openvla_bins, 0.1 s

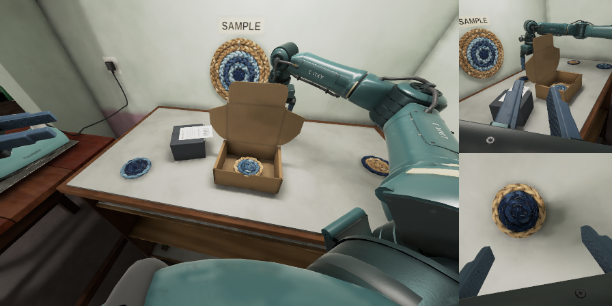R 162 -145 608, 2 63 78, 99 11 -12, 108. L -339 -51 286, 89 -29 34, 42 81 -41, 30. Base. Camera 395, 0 -75 -66

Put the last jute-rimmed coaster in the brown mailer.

122 127 130 128 128 128 251 128 128 128 128 128 128 69 128 128 128
